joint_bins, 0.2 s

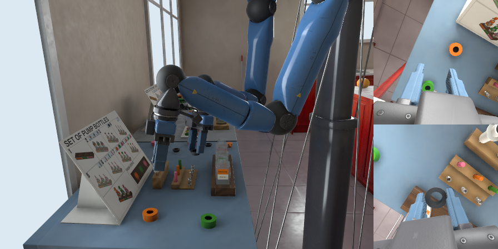R joints -33 1 114 -1 -102 3, 409 -2 160, 18 10 -98, 50 -87 0, 36. L joints 0 15 104 0 -107 0, 553 216 210, 21 0 -98, 0 -100 0, 40. Torso joints 831. Base. Camera 584 927 499, -15 -95 -26, -98 17 -5

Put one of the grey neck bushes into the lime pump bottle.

128 127 130 128 128 128 81 128 127 130 128 127 128 109 128 124 128 125
